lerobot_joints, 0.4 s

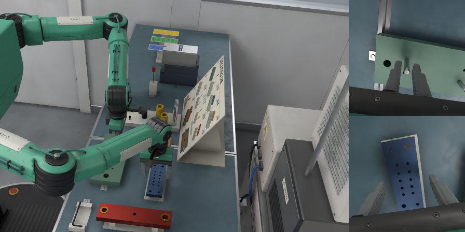R joints 84 19 -96 72 -94 80 -37, 692 -86 61, 1 -1 -100, -100 -1 -1, 77. L joints 89 27 -104 106 84 -77 80, 525 65 68, 0 1 -100, 1 -100 -1, 19. Torso joints 642. Base. Camera 766 -979 1070, -2 77 -63, 99 9 7
{"right_j1.pos": 83.7, "right_j2.pos": 19.5, "right_j3.pos": -96.4, "right_j4.pos": 72.3, "right_j5.pos": -94.2, "right_j6.pos": 80.1, "right_j7.pos": -36.8, "right_grip.pos": 70, "left_j1.pos": 88.5, "left_j2.pos": 26.7, "left_j3.pos": -103.8, "left_j4.pos": 105.8, "left_j5.pos": 84.0, "left_j6.pos": -77.1, "left_j7.pos": 80.4, "left_grip.pos": 18, "t1.pos": 641.5, "forward.pos": 0.0, "left.pos": 0.0, "turn_left.pos": 0.0}

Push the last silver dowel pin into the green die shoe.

{"right_j1.pos": 83.7, "right_j2.pos": 19.5, "right_j3.pos": -96.4, "right_j4.pos": 72.3, "right_j5.pos": -94.2, "right_j6.pos": 80.1, "right_j7.pos": -36.8, "right_grip.pos": 70, "left_j1.pos": 89.9, "left_j2.pos": 27.1, "left_j3.pos": -102.6, "left_j4.pos": 106.5, "left_j5.pos": 85.5, "left_j6.pos": -78.5, "left_j7.pos": 80.3, "left_grip.pos": 18, "t1.pos": 641.5, "forward.pos": -0.1, "left.pos": 0.1, "turn_left.pos": 0.0}
